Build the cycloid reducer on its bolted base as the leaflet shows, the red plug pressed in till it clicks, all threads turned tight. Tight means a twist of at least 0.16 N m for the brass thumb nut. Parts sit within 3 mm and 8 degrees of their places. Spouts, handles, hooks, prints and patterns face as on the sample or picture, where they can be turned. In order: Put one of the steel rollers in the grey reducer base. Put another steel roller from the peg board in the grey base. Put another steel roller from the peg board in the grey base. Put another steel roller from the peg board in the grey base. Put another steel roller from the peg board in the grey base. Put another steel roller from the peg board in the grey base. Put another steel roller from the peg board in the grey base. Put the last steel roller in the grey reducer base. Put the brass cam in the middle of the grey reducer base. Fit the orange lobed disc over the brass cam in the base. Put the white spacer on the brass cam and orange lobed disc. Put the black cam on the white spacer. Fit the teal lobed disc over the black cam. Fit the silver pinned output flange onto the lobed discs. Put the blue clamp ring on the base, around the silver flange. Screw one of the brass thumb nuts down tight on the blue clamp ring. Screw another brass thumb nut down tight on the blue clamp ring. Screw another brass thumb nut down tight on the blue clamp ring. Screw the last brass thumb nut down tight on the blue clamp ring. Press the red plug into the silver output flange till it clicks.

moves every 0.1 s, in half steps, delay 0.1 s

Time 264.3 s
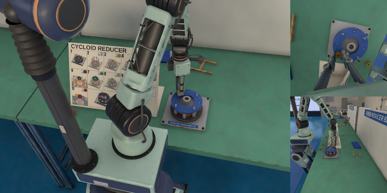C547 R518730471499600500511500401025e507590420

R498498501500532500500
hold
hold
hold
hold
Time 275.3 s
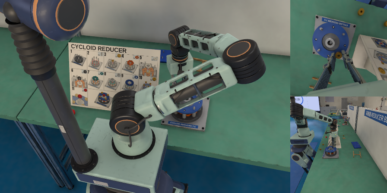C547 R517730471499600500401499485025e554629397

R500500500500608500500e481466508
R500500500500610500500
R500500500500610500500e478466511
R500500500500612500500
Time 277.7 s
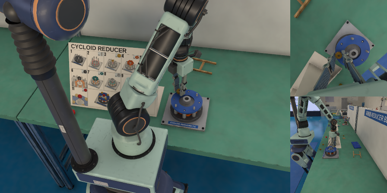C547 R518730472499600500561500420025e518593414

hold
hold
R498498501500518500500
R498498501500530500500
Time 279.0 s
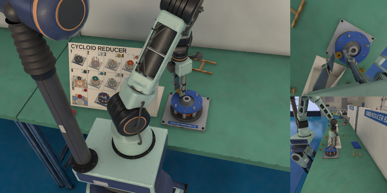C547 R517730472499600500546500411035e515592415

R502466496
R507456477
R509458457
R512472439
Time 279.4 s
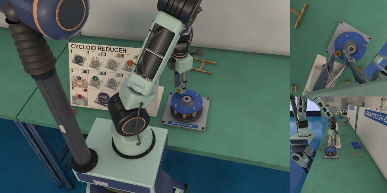C547 R518724470500600500546500411035e512589410

R512488433
R508498444
R507500464
R503500485
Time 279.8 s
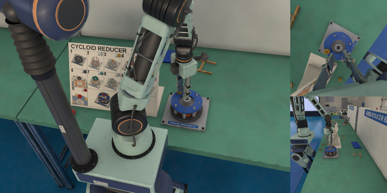C547 R520720457500600501546501411035e505584401

hold
hold
hold
B500501500
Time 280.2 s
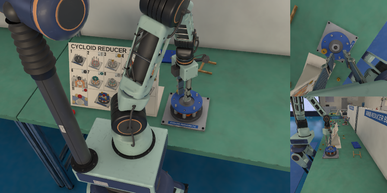C547 R521720455500600500546500411035e504584400

B498504500
B497509500
B495514500
B494518500
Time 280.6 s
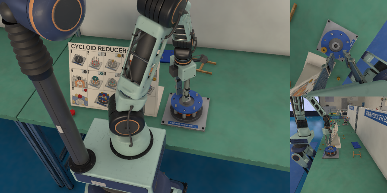C547 R518720455499600500546500411035e502584400

B492522500
B490526500
B489530500
B489532500
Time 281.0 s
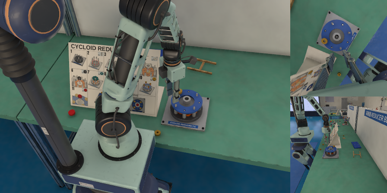C547 R507720454499600500546500411035e492584399

R500500500 B488534500
B487536501
B486537501
B486538500
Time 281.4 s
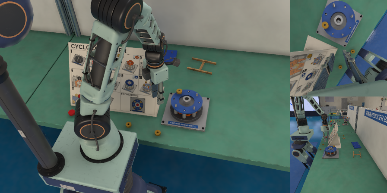C547 R491720453500600500546500411035e477584398

B487538500
B487537500
B487536500
B488533500
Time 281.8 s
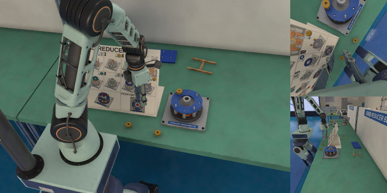C547 R474720451500600500546500411035e459584396

B489531500
B490528500
B491525500
B493521500
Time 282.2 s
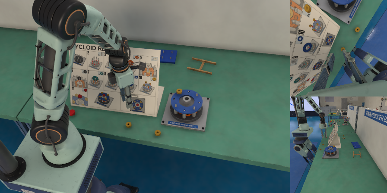C547 R460720450500600500546500411035e445584395

B494516500
B496512500
B497508500
hold
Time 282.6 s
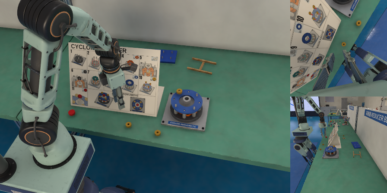C547 R453720450500600500546500411035e437584394

hold
hold
R506516495500492500500
R513534487500484500503
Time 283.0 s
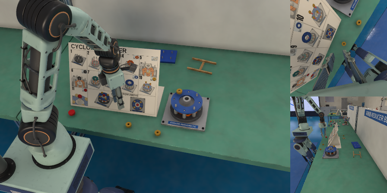C547 R453721450500600500546500411035e436584394

R525558477500472500500
R531574472500464500504
R530574473500466500500
R524562478500472497500
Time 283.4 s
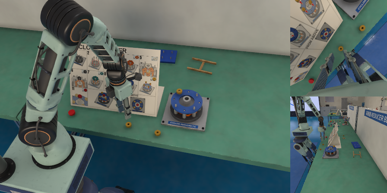C547 R458734445499600500564501424039e447589397

R513544487500484497500
R505530493499492498500
R502514499
hold
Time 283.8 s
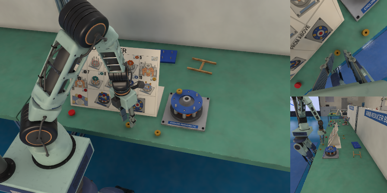C547 R461743442500600499573500431039e455595401

hold
hold
hold
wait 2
R498512504e511508507
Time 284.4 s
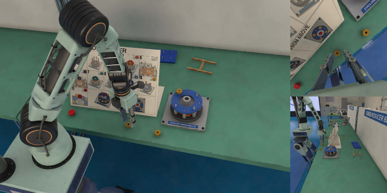C547 R461743442500600499572500431039e455595402

R495526507
R495530507
R497526503500500500494
R500516500
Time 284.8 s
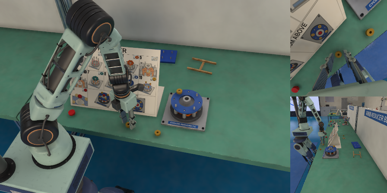C547 R460748443500600499572500431039e457598406

R503508500502500499477
hold
hold
hold
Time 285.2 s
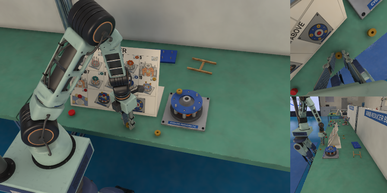C547 R460750443500600500572500431025e458599408

hold
hold
R499496498
R499474498
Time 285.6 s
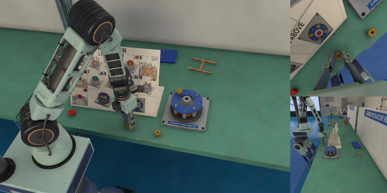C547 R460749443500600500572500431025e458599408

R503450500500498500500
R520436502500480500500
R541438503498460501500
R561450502500444503500e524506429
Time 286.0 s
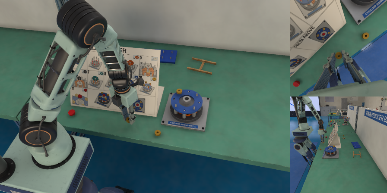C547 R463739443501600500579499439025e454594400

R572466503500432503500e539520434
R578474504500428500500e541528446
R578474504500428500500
R578472504500426500500
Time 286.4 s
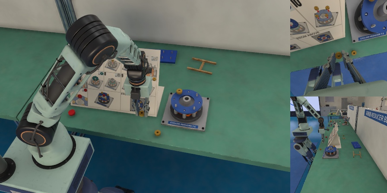C547 R478731444499600500599501484025e461597386

R578474504502426499500
R576476505500428497500
R577478502499426498500e537542470
R578482504499426498500e541548472
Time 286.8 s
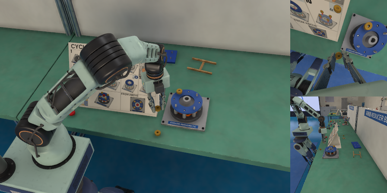C547 R495725446500600500593500538025e469604378

R578486504500426500500
R575490503500428500500
R576492505502426499500
R576496505502428499500
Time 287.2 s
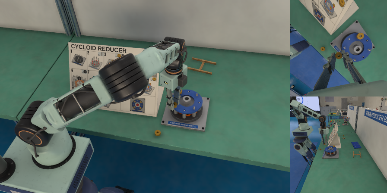C547 R512722446499600500559501581025e478615373

R575498503500426497500e534554501
R571502504500430497500
R561504502500440500500
R538514502500462500500
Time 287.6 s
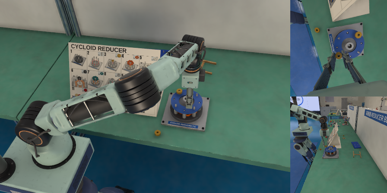C547 R527722447499600500511500599025e485626373

R517522502500482497500
R506516501
hold
R500500500500500500500
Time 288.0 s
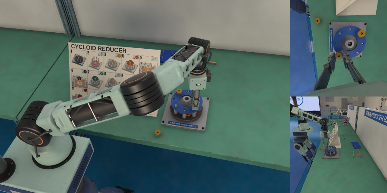C547 R531726448500600500498500600025e487631375

R500500500
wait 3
R500502503
R499504506
R499508506
R498510504
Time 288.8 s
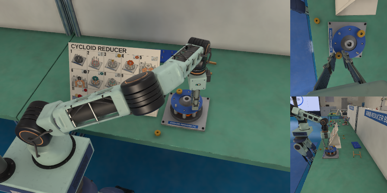C547 R531726448500600500498500600025e487631375

R500510503
R500510503
R500512500
R500512500
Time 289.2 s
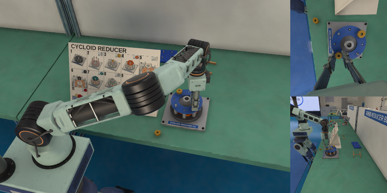C547 R531729449500600500498500600025e488633376

R500510500
R500500500
hold
hold
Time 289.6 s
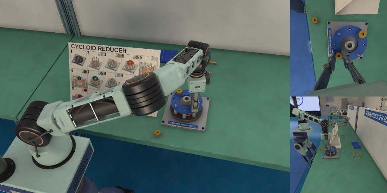C547 R531730449500600500498500600025e488633376

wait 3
R500500500500528500504
R501500502500558500500
R501500502500588500500
R501500502500610500500e491478518
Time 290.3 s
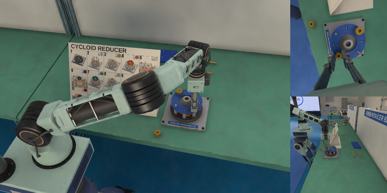C547 R531730449500600500518500598025e487631377

R501500502499620498500
R501500502499620498500e489476522
R501500502500622500500
R501500502500620500500
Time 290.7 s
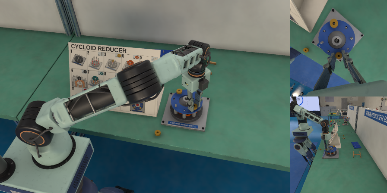C547 R531730449500600500586500552025e485626381

R501500502499620498500e485476525
R501498502499620498500
R501498502502620499500
R501498502502622499500e483476527
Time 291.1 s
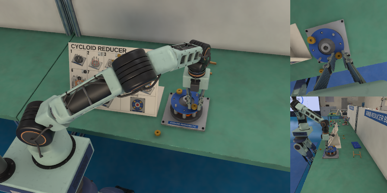C547 R531730449500600500594500466025e482621387

R500498500500622500500
R500498500500618500500
R498498501499618498500e484482528
R498498501499622498500
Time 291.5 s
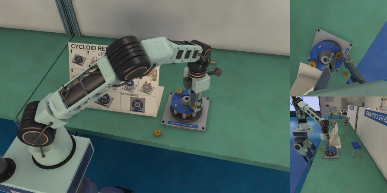C547 R532730449500600500532500405025e479616393

R498498501500620500500
R498498501500620500500
R498498501500620500500e483486530
R498498501500620500500
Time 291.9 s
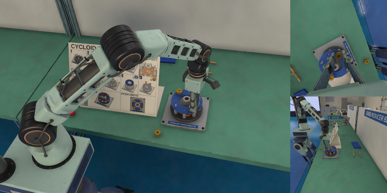C547 R532730448500600500445500416025e475613400

R497498503500620500500
R498498504499620498500e482490532
R498498504499622498500
R498498504502620499500
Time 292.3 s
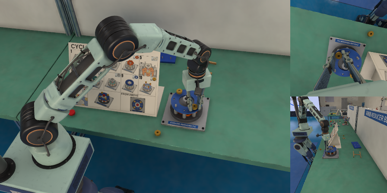C547 R531730448500600500400500490025e472611407

R498498504502618499500
R498498504500616500500e472498554
R498498504500592500500e470502561
R498498504499570498500e468506562
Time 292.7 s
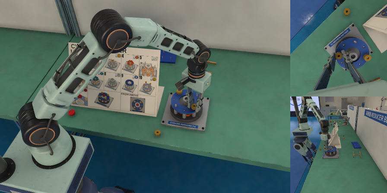C547 R531730448500600500430500571025e467610415

R495500504498558501500e462516577
R495500504498556501500e451532602
R495502504497550500500e447550613
R495502504497548500500e445574619
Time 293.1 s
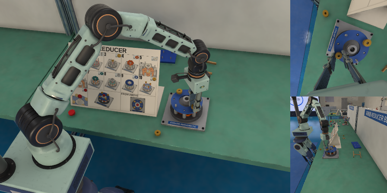C547 R531730448499600500471499596025e459613431

R497500505500538500511e454576599
R498498507499518498500
hold
hold
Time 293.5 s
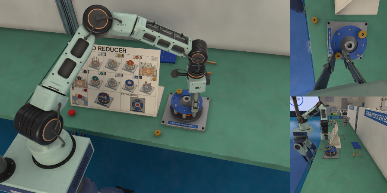C547 R531730449500600501498499600032e451625450

R497504497498500501500
hold
hold
hold
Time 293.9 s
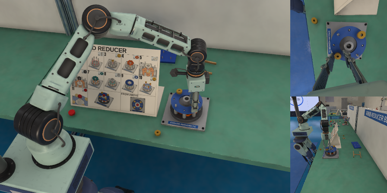C547 R531730449500600500498500600036e450626450

R500500500
R500500500500488500500
R500500500500462500500
R502500499500430500500
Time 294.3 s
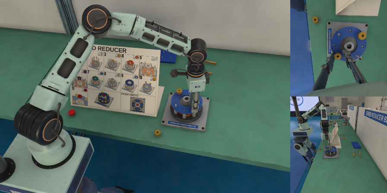C547 R531730449500600500491500600036e450626450

R500500497500402500500e509484482
R500498497500386500500
R500500500500382500500
R502500499500382500500
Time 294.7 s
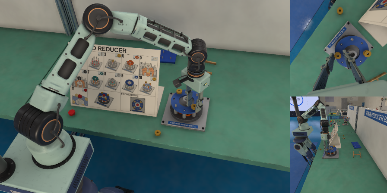C547 R531730449500600500426500567036e452622446

R503500500500380500500
R503498500500380500500
R500498500500382500500
R502500499500380500500
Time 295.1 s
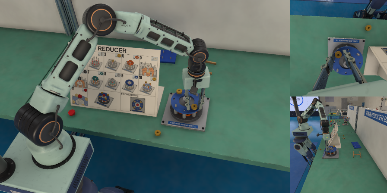C547 R531730449500600500401500484036e455617439

R500500500500380500500
R501500502500380500500
R500500500500378500500
R501500502500378500500
